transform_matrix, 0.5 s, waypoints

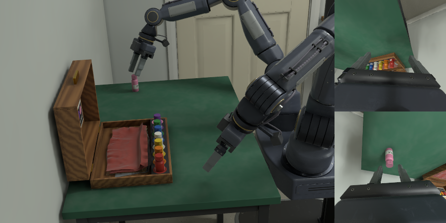R 609 -328 87, 42 23 -88, -48 88 0, 44. L 374 349 110, 45 -27 -85, 52 85 1, 110. Base. Camera 508 1301 734, -1 -89 -46, -100 4 -6
right matrix: -0.769 -0.484 0.417 0.609 -0.426 0.875 0.229 -0.328 -0.476 -0.001 -0.879 0.087; gripper: 0.044
left matrix: -0.729 0.519 0.447 0.374 0.446 0.855 -0.266 0.349 -0.520 0.005 -0.854 0.110; gripper: 0.110
base: 0.000 0.000 0.000

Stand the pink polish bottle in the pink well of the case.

right matrix: -0.767 -0.486 0.419 0.610 -0.428 0.874 0.230 -0.329 -0.478 -0.003 -0.879 0.043
